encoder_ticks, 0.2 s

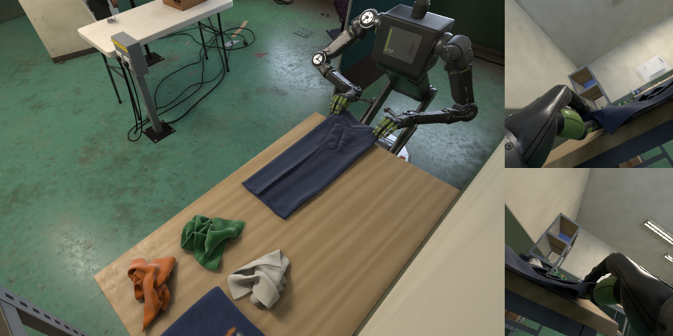R joints 38 33 -89 111 -68 -78 107, 481 -52 838, 91 14 -38, 39 -1 92, 0, tips 16 38 126, 21 53 126, 9 53 127, -12 47 122, -27 49 109. L joints -7 32 -29 116 -89 -31 112, 481 164 838, 91 -15 -39, -39 0 -92, 0, tips 16 -37 125, 21 -53 126, 6 -52 127, -12 -47 122, -27 -49 109. Torso joints 337. Base. Camera 1595 573 1849, -42 -50 -76, -72 69 -5
2476,2425,1040,3310,1275,1161,3260,0,16,38,126,21,53,126,9,53,127,-12,47,122,-27,49,109,1971,2408,1720,3368,1031,1692,3318,0,16,-37,125,21,-53,126,6,-52,127,-12,-47,122,-27,-49,109,337,0,0,2048

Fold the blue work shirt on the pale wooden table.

2507,2440,1064,3393,1399,1162,3177,0,20,77,106,19,32,116,5,38,120,-12,48,122,-27,48,109,1995,2441,1724,3456,1331,1670,3062,0,19,-73,107,19,-33,117,5,-39,120,-12,-47,122,-27,-49,109,337,0,0,2048
